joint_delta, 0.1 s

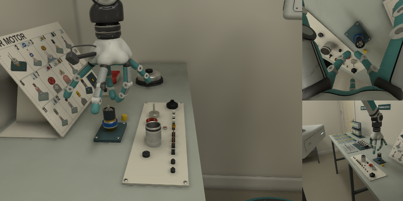R joints -40 54 86 0 40 115, 523 383 967, 0 0 -100, 26 -97 1, 152, tips 0 -123 125, 110 -36 130, 7 10 147, -69 95 129, -12 -4 147. Torso joints 861. Camera 161 889 1212, 42 -82 -39, -90 -44 -3

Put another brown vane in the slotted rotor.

R487483539499478229499t500500499i502499499m500500500r500500501l500500499
